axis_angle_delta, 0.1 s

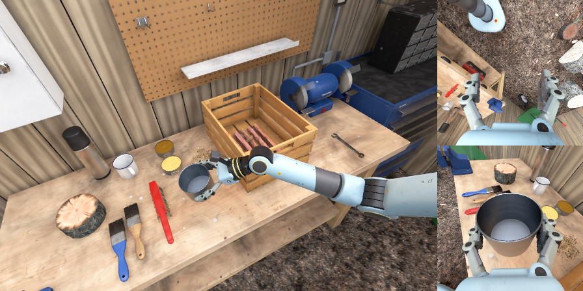R 620 -330 172, 85 25 -47, 36 -92 15, 96. L 267 331 498, 0 0 -100, 0 100 0, 104. Camera 360 35 771, 29 -64 -71, -94 -33 -9

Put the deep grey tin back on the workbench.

right position: -0.1 0.9 -5.3; rotation: 0.83 -0.36 -0.42 8.4; gripper: 7.9
left position: 0.0 0.0 0.0
